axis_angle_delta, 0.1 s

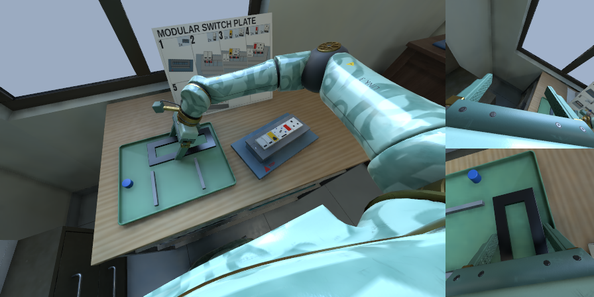R 540 12 760, 2 52 -85, 100 -4 0, 93. L 386 428 1150, 81 18 -56, 27 -96 9, 110. Base. Head -23 57. Camera 209 -27 1190, 50 -21 -84, -39 -92 0

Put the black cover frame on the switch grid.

right position: -0.2 0.0 -0.3; rotation: -0.38 0.83 0.41 0.9; gripper: 8.3
left position: 0.0 0.0 0.0
base: 0.0 0.0 0.0
head: 0.1 -0.1
